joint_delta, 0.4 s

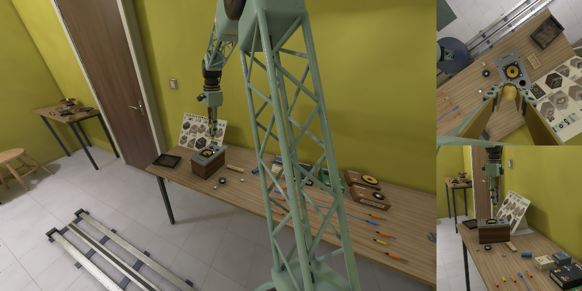R joints 9 30 88 0 62 -97, 824 -121 316, 0 0 -100, 100 -4 0, 30. Torso joints 31. Base. Head -24 32. Camera 62 174 722, 77 -34 -54, -40 -92 0

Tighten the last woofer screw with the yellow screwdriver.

R500501504500495372492 B500500500
